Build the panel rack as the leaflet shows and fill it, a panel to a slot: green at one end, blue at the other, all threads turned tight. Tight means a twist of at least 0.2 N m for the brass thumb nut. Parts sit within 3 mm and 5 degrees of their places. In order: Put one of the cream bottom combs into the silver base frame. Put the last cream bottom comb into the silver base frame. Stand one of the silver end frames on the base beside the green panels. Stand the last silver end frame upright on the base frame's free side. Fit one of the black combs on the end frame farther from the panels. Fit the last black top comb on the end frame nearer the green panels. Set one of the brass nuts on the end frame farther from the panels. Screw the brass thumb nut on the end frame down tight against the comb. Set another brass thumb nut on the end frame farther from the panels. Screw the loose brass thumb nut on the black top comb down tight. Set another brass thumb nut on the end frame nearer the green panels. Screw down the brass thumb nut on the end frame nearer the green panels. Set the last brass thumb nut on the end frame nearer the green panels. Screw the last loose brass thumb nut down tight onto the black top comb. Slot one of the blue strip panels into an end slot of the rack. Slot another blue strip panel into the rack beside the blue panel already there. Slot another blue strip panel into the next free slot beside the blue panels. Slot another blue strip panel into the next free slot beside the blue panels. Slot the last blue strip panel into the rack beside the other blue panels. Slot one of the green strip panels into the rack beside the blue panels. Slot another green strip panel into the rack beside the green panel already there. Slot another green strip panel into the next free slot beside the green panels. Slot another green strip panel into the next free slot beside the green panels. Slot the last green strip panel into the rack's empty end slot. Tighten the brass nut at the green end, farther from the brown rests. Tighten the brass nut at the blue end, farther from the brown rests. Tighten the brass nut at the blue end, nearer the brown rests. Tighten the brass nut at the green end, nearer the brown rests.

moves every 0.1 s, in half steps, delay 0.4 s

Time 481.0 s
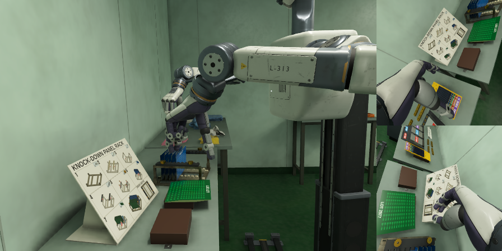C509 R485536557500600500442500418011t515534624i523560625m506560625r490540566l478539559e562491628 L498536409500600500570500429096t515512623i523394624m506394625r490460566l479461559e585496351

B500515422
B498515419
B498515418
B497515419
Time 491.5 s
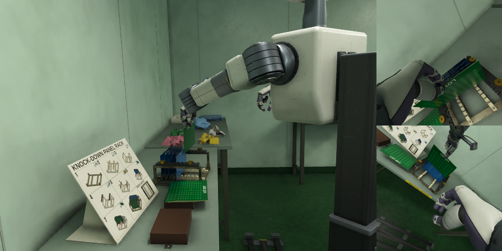C509 R601536607500600500400500509011t515534624i523560625m506560625r490540566l478539559e700491577 L499552604495600502596506473000t515459624i524447625m507448625r490458556l478458551e507512515

hold
L481510504498504499500
L461522505498506496500
L456532501502506494500
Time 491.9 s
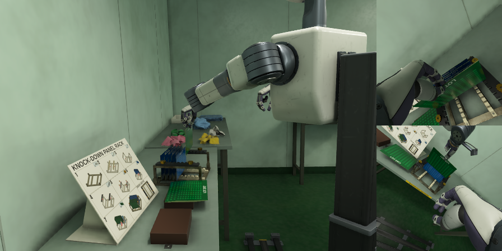C509 R600536607500600500400500509011t515534624i523560625m506560625r490540566l478539559e700491577 L499554606493600502597507479000t515459624i524447625m507448625r490458556l478458551e511512517

L468534497506506495500
L483524496507504497500
hold
hold
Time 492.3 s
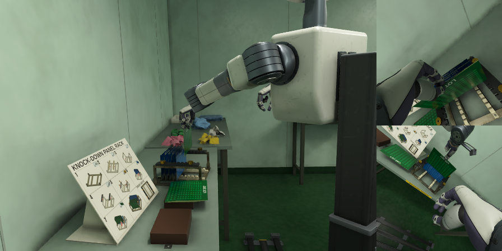C509 R601536607500600500400500509011t515534624i523560625m506560625r490540566l478539559e700491577 L495556606494600501597506477000t515459624i524447625m507448625r490458556l478458551e510512517

hold
hold
L500504500501500503500
L502506501499500504500
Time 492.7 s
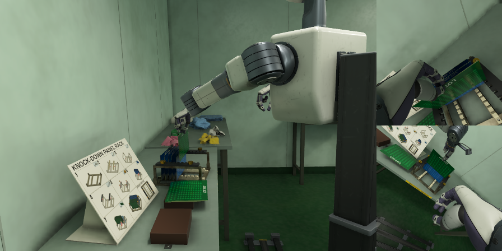C509 R600536607500600500400500509011t515534624i523560625m506560625r490540566l478539559e700491577 L491561606497600504597504474000t515459624i524447625m507448625r490458556l478458551e507515514

L502510501e503498502
L502512501e502498501
L499510497
L501508496
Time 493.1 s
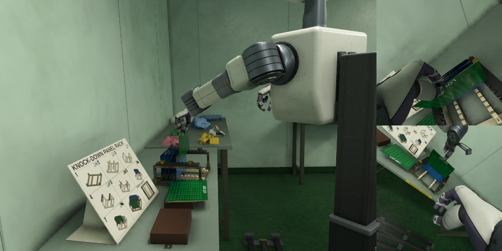C509 R601536607500600500400500509011t515534624i523560625m506560625r490540566l478539559e700491577 L491561606496600504597505474000t515459624i524447625m507448625r490458556l478458551e507515514

L500506500497500501500
L501506506494500501500
L504506508494500501500
L505506506496500502500
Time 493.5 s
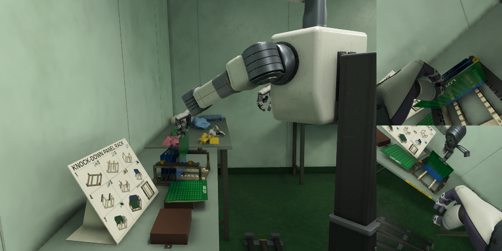C509 R601536607500600500400500509011t515534624i523560625m506560625r490540566l478539559e700491577 L491563606494600504596506474000t515459624i524447625m507448625r490458556l478458551e508515514

L505502503
hold
hold
hold
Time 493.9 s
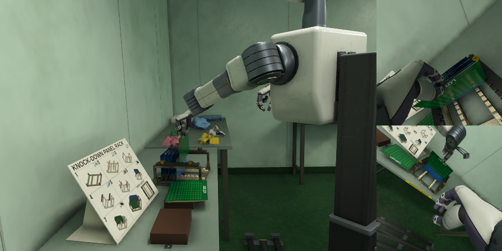C509 R601536607500600500400500509011t515534624i523560625m506560625r490540566l478539559e700491577 L491564607494600501596506474000t515459624i524447625m507448625r490458556l478458551e510514516

hold
L500504500
L500522500498498499500
L498546499e513506506
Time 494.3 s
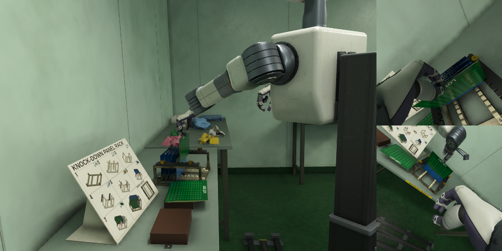C509 R601536607500600500400500509011t515534624i523560625m506560625r490540566l478539559e700491577 L492565607493600501596507474000t515459624i524447625m507448625r490458556l478458551e511514517

L498566499e514504507
L500574500e520506509
L500566500e525510510
L500550500
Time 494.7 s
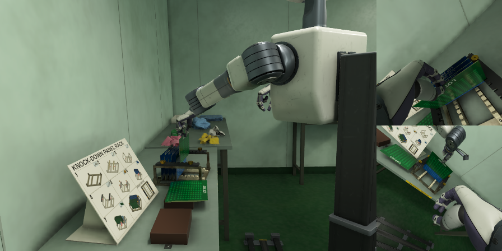C509 R601536607500600500400500509011t515534624i523560625m506560625r490540566l478539559e700491577 L492566607493600500596506474000t515459624i524447625m507448625r490458556l478458551e512515517

L500536500
L500528500
L500516500
L500506500
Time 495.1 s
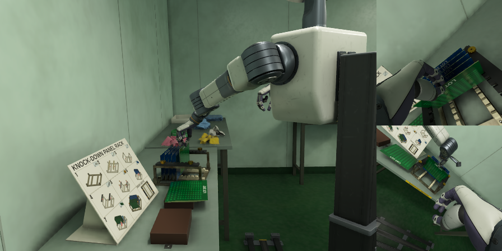C509 R601536607500600500400500509011t515534624i523560625m506560625r490540566l478539559e700491577 L491580607494600500597506475000t515459624i524447625m507448625r490458556l478458551e516516518

hold
hold
Li498508497r500499499
Lt501485494i498506498m499508496
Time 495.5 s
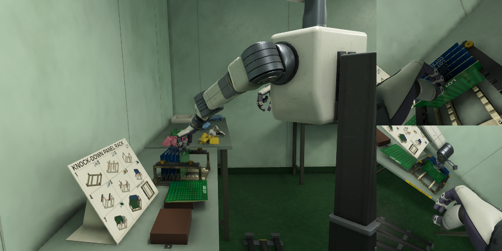C509 R601536607500600500400500509011t515534624i523560625m506560625r490540566l478539559e700491577 L491586607494600500597506475000t515459624i524447625m507448625r490458556l478458551e520518519

Lt500495498i499502499m499503498r500499500
L500502500t500501500i500499500m500499500r500501501
Lt500503500i501497500m500497500
Lt500504500i501495500m500495500
Lt500505500i500495500m500492500r500502503l500501504
Lm500491501r500501506l500501503
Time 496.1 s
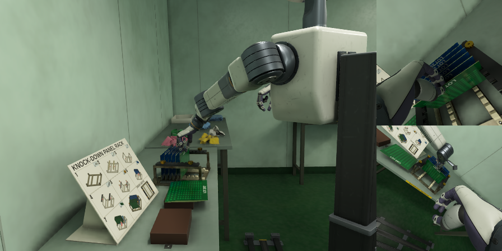C509 R601536607500600500400500509011t515534624i523560625m506560625r490540566l478539559e700491577 L492586607494600500597506475000t515460624i523447625m507448625r490457556l478458551e520518519

Lt500502500m500491502l501502505
L498498499499500497500m500492503r500500503l500500503
L498476499m500492503r500500502l500500503
L504450498496504495500r500500502l500500502
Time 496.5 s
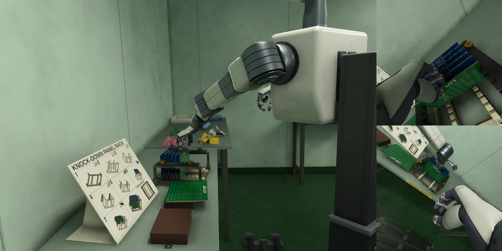C509 R601536607500600500400500509011t515534624i523560625m506560625r490540566l478539559e700491577 L492586607494600500597506475007t515465624i524441625m507445623r490459558l478459553e520518519

L519436494482520483500m500500501r500500502e457460495
L535436485467536470500m500504499r500500502l501500501e466450501
L542440478459548465500r500500502l501500501
L540444469456554465500m500503499
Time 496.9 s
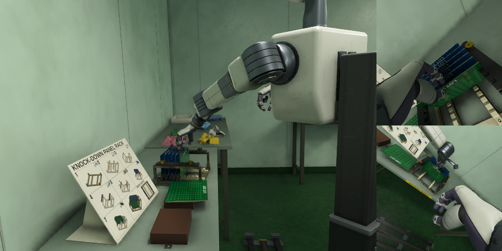C509 R601536607500600500400500509011t515534624i523560625m506560625r490540566l478539559e700491577 L492583607495600499597505475013t515466624i524441625m506436626r490460563l478460557e518518519

L525444456463564470500l500501501
L506442441472572474500
L483438425484576477500
L471436415491578477500
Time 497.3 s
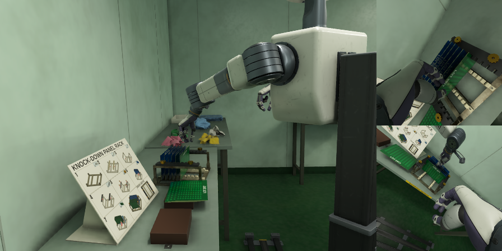C509 R601536607500600500400500509011t515534624i523560625m506560625r490540566l478539559e700492577 L499571602511597477586479453011t515466624i524441625m506439625r490460566l479460558e511510518

L464438410495578479500
L466444411494578481500
L472466420491580489500
L479494428492580497500
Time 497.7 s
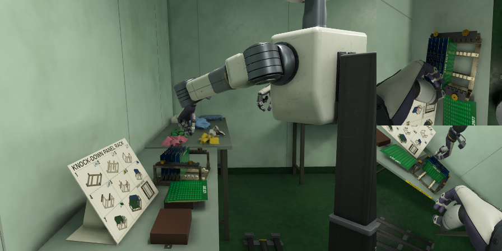C509 R601536607500600500400500509011t515534624i523560625m506560625r490540566l478539559e700492577 L500558589509589455549457424011t515466624i524441625m506440625r490460566l478461559e500506512

L490532437494580508500
L495560443499578516500
L501584450504578522500e477530441
L504596452510578524500e477532434
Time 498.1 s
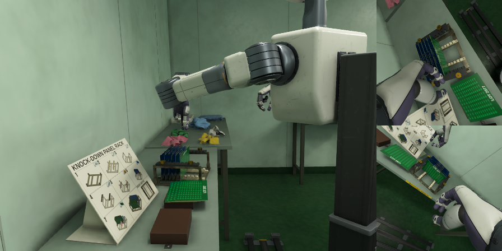C509 R601536607500600500400500509011t515534624i523560625m506560625r490540566l478539559e700492576 L493549572492587451498450413011t515466624i524441625m506440625r490460566l478461559e485505496

L507602454513576523500
L508604452514576522500
L515604450513576521500
L526604445505572521500
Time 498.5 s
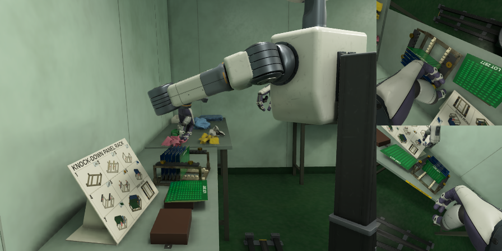C509 R601536607500600500400500509011t515534624i523560625m506560625r490540566l478539559e700491577 L491561562457583465460448425011t515466624i524441625m506440625r490460566l478461559e480510485

L551596443489560527500
L574586441475546534500
L596574444463530543500
L604564447459518549500
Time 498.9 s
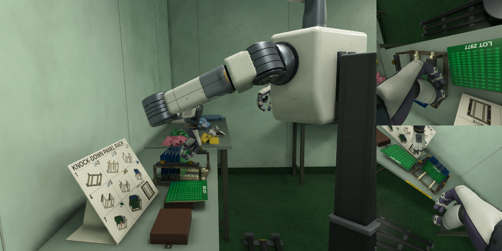C509 R601536607500600500400500509011t515534624i523560625m506560625r490540566l478539559e700491576 L493582553435576501434445449011t515466624i524441625m506440625r490460566l478461559e477517471

L604560450461510553500e590558605
L593562452467508555500
L563562465479506549500
L531556483491502538500
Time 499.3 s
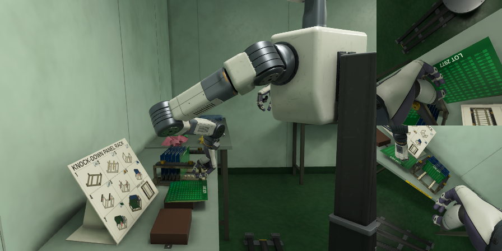C509 R601536607500600500400500509011t515534624i523560625m506560625r490540566l478539559e700491577 L507598542420560510440423481011t515466624i524441625m506440625r490460566l478461559e481525473

L509536494498500521500
L501514498500500507500
hold
hold
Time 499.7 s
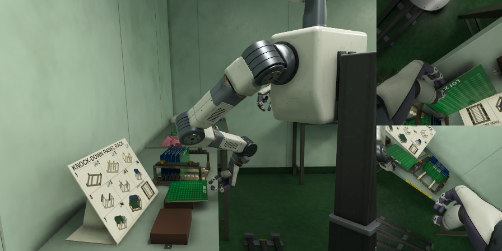C509 R601536607500600500400500509011t515534624i523560625m506560625r490540566l478539559e700491577 L522609534405530506470405501011t515466624i524441625m506440625r490460566l478461559e500537491

hold
L484500501t500504500i500496500m500496500
L472502502
L466502501t500503500
L470502501
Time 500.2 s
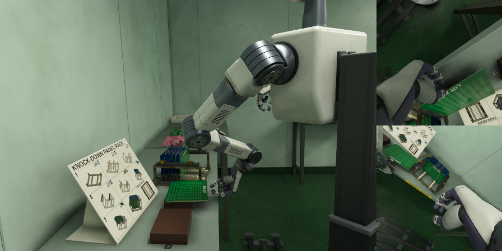C509 R601536607500600500400500509011t515534624i523560625m506560625r490540566l478539559e700491577 L523612534403524505476403501011t515466624i524441625m506440625r490460566l478461559e506541493

L482500502
hold
hold
hold
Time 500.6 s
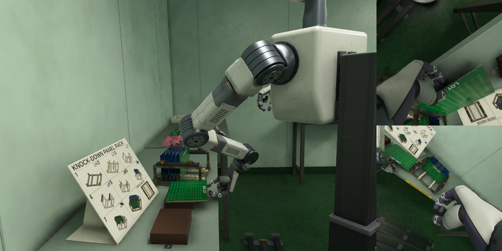C509 R601536607500600500400500509011t515534624i523560625m506560625r490540566l478539559e700491576 L519613534403524505476403501018t515470624i524437625m506437625r490460566l478461559e503540491

hold
Lt500495500i500504500m500505500
hold
Lt500495500i500504500m500505500
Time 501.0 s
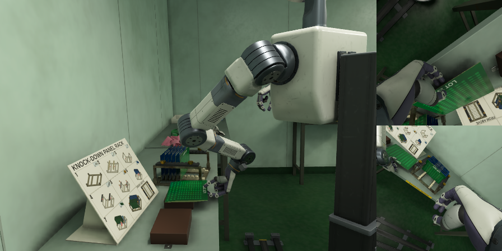C509 R601536607500600500400500509011t515534624i523560625m506560625r490540566l478539559e700491576 L516613534403524505476403501018t515470624i524437625m506436625r490460566l478461559e502539491

Lt500496500i500504500m500505500
Lt500496500i500504500m500505500
Lt500496500i500504500m500505500
Lt500496500i500504500m500505500
Li500504500
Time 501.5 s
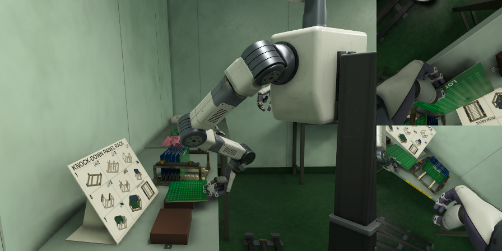C509 R601536607500600500400500509011t515534624i523560625m506560625r490540566l478539559e700491577 L516613534403524505476403501009t515465624i524440625m506441625r490460566l478461559e502539491

Lt500499499m500502499
Lt501491497i499503499m499505497r500500499
Lt502483493i498506497m499508495r500500497l501500497
Lt502478491i498508496m499510494
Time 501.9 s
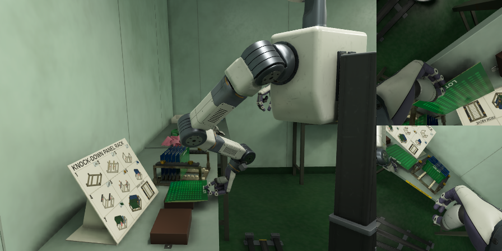C509 R601536607500600500400500509011t515534624i523560625m506560625r490540566l478539559e700491577 L516613534403524505476403501000t515461625i524445625m507447626r490460566l478461559e502539491

L498486499500500490500r500500497
L496460499498500474500m499510495r500500497l501499498
L487436501497500459500l501499498
L480424501496500446500r500500497l500500498
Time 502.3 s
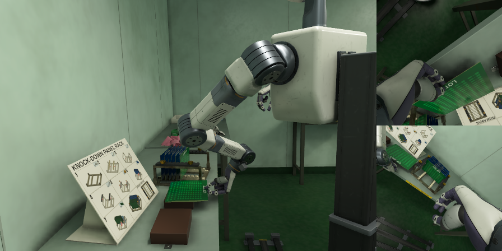C509 R601536607500600500400500509011t515534624i523560625m506560625r490540566l478539559e700491577 L516613534403524505476403501000t515460624i523447625m506448625r490460564l479461558e502539491

L470420501496500442500t502481492m498511494l500500498
L463422501496498439500r500499497l500500498
L454428503496498439500
L449434504497500437500r500499498l500499498
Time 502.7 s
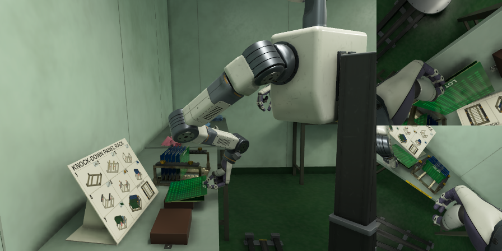C509 R601536607500600500400500509011t515534624i523560625m506560625r490540566l478539559e700491576 L515605534410543505457410503000t515459624i524447625m507447625r490460561l479460555e494534487

L443434505498498438500
L439432507498492438500
L450428517502474448500r500499499l500499499
L472426527502448465500e486474478
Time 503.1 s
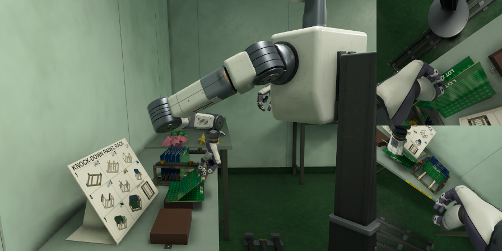C509 R601536607500600500400500509011t515534624i523560625m506560625r490540566l478539559e700491576 L509591534435576503424435504000t515459624i524447625m505448625r490459558l479460553e480522473

L489422534502428479500e487472487
L498424535502420489500m500510495r499499499
L500428539504418491500
L500434543506418492500
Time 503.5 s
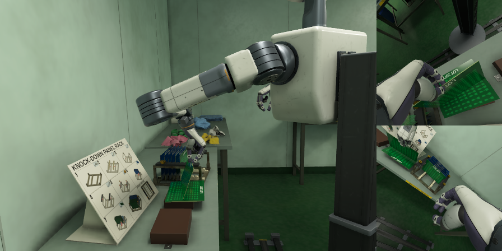C509 R600536607500600500400500509011t515534624i523560625m506560625r490540566l478539559e700491576 L500578536469595499405469494000t515459624i524447625m505448625r490458557l478459551e474515462

L499442550507418493500
L501452556507418493500
L504462565509418494500
L504470573511416495500
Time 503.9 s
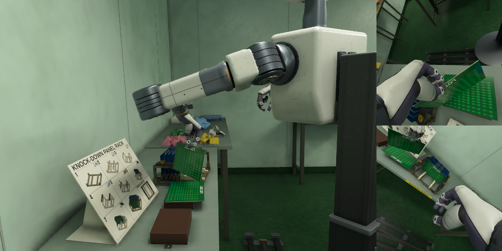C509 R601536607500600500400500509011t515534624i523560625m506560625r490540566l478539559e700491577 L499563543482597487420478444000t515459624i524447625m507448625r490457556l478458551e472510459

L506476577511418498500
L503480577511418498500e513500555
L505484578512418501500e518500566
L505488578511416502500
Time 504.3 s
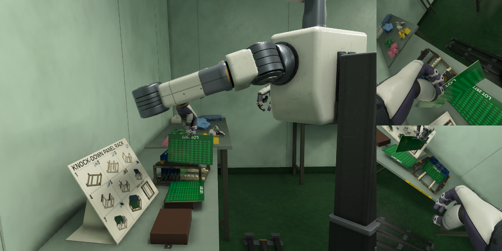C509 R601536607500600500400500509011t515534624i523560625m506560625r490540566l478539559e700491577 L500554555494599486463484408000t516459624i524447625m507448625r490457556l478458551e471509461

L506494579509416504500
L506500579508418506500
L506502579509418508500
L506504579509418508500
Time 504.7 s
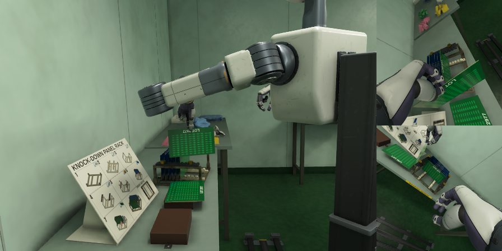C509 R601536607500600500400500509011t515534624i523560625m506560625r490540566l478539559e700491577 L501550571502600492518492402000t516459624i524447625m507448625r490457556l478458551e474509472

L508504581508418510500e586494612
L509506579505418511500e604488614
L508510566503432509500e600484598
L506522548500450507500
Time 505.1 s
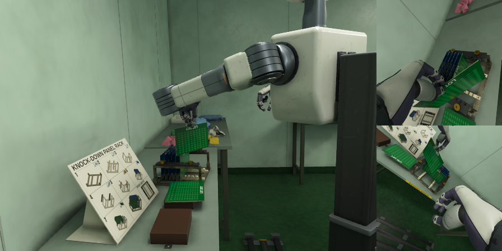C509 R601536607500600500400500509011t515534624i523560625m506560625r490540566l478539559e700492577 L502550587501600499569499427000t516459624i524447625m507448625r490457556l478458551e483511490

L504522527501470506500
L500514510501486503500
hold
hold
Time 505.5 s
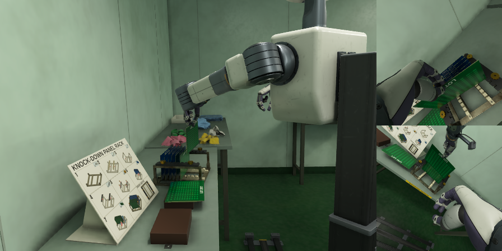C509 R601536607500600500400500509011t515534624i523560625m506560625r490540566l478539559e700491577 L503552602495600502595506470000t516459624i524447625m507448625r490457556l478458551e501509512

hold
L483510503498504499500
L465522505498508499500
L460532502504510498500
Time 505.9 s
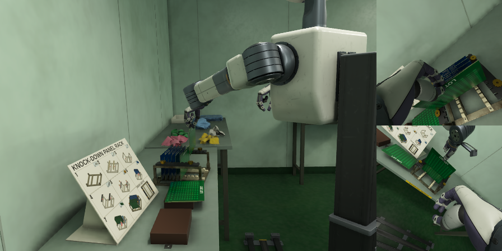C509 R600536607500600500400500509011t515534624i523560625m506560625r490540566l478539559e700491577 L503554604493600501598507479000t516459624i524447625m507448625r490457556l478458551e509509517

L468532497508508496500
L483522496507504497500
hold
hold
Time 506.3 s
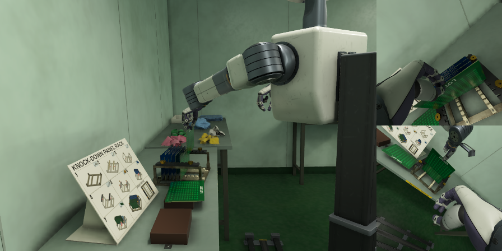C509 R601536607500600500400500509011t515534624i523560625m506560625r490540566l478539559e700491577 L499557605494600501597507476000t516459624i524447625m507448625r490457556l478458551e508510517

hold
L500500500
L498502499
L499504502
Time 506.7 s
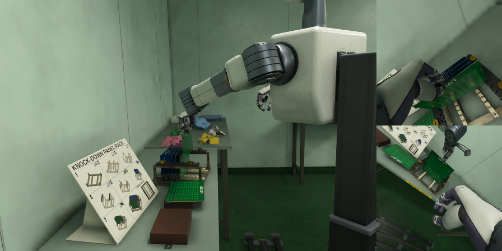C509 R600536607500600500400500509011t515534624i523560625m506560625r490540566l478539559e700491577 L496561605495600505596506473000t516459624i524447625m507448625r490457556l478458551e505512513

L501508503501500503500
L502512501
L501514498
L499510497
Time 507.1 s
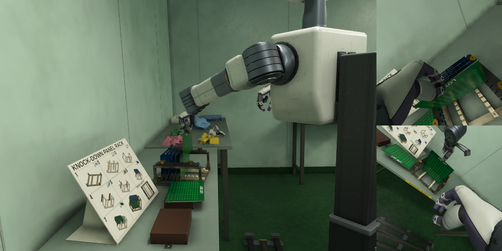C509 R601536607500600500400500509011t515534624i523560625m506560625r490540566l478539559e700491577 L496561605495600505596506473000t516459624i524447625m507448625r490457556l478458551e505513513

L499506497498498499500
L501504503494498501500
L504506508494500501500
L506506509494500501500
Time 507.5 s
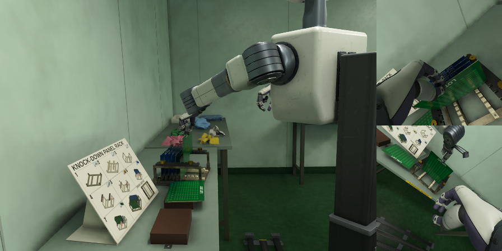C509 R601536607500600500400500509011t515534624i523560625m506560625r490540566l478539559e700491577 L496563605494600505596507473000t516459624i524447625m507448625r490457556l478458551e506514513

L507504505
L502500501497500501500
hold
hold
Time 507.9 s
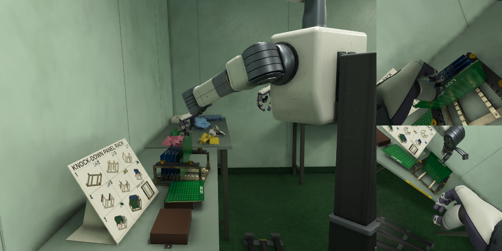C509 R601536607500600500400500509011t515534624i523560625m506560625r490540566l478539559e700491577 L496565605494600502596507474000t516459624i524447625m507448625r490457556l478458551e508513515

hold
hold
L502522501
L500548500t500481492
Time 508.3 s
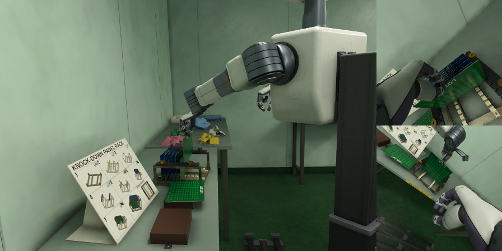C509 R601536607500600500400500509011t515534624i523560625m506560625r490540566l478539559e700491577 L496565606493600500596507474000t516459624i524447625m507448625r490457556l478458551e510513516

L501570498
L500574500e519516501
L500566500e517506504
L500548500
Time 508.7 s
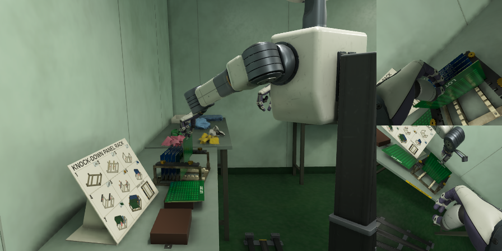C509 R601536607500600500400500509011t515534624i523560625m506560625r490540566l478539559e700491577 L497568606493600500596507473000t516459624i524447625m507448625r490457556l478458551e510514516

L500536500
L500528500
L500516500
hold
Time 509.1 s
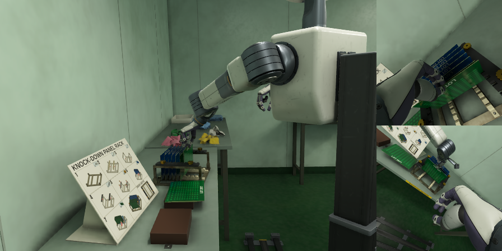C509 R601536607500600500400500509011t515534624i523560625m506560625r490540566l478539559e700491577 L496581606493600500596507473000t515459624i524447625m507448625r490457556l478458551e514517517

hold
Lt501485494i498506497m499507496
L500502500t500495498i499502499m500502499
L500502500501500498500t500501500i500499500m500499500
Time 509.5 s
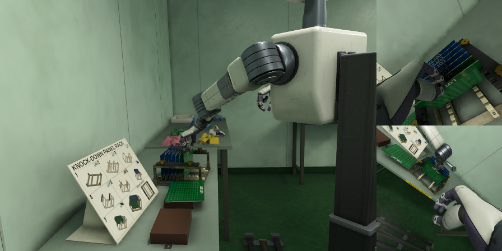C509 R601536607500600500400500509011t515534624i523560625m506560625r490540566l478539559e700491577 L497586606493600500596507473000t515459624i524447625m507448625r490457556l478458551e517519518

Lt500503500i501497500m500497500
Lt500504500i501495500m500495500
Lt500505500i500494500m500492500r500500503l500501504
Li500496500m500491500r500501504l500501503
Lm499491501r500502507l501502505
L498498499i500500501m499492502r500501504l501501502
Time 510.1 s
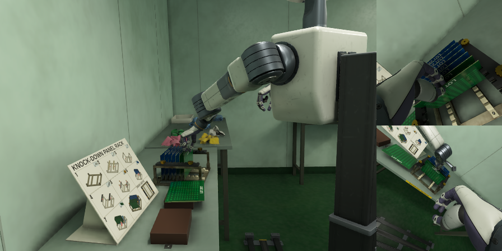C509 R601536607500600500400500509011t515534624i523560625m506560625r490540566l478539559e700491577 L497586606494600501596506473000t515461624i524445625m507447625r490457556l478458551e517519517

L498476499498502499500m499493503r500499503l500500502
L502452497495504497500m500494503r500500502l500500502
L519436494482518483500m500500501r500500502
L532436485467532470500m501504500
